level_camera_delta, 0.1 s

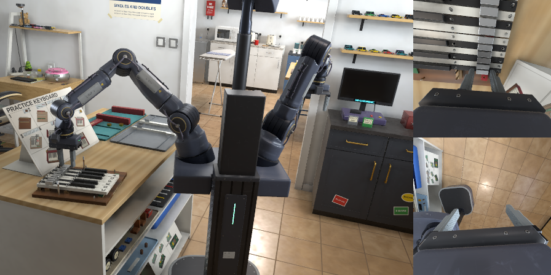R 553 436 1663, 0 100 0, 100 0 6, 110. L -508 635 1275, 1 100 2, -100 1 9, 35. Base. Camera 1544, 3 35 93, 100 -8 0

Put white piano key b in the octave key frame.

R500500500500500500500 L504475511
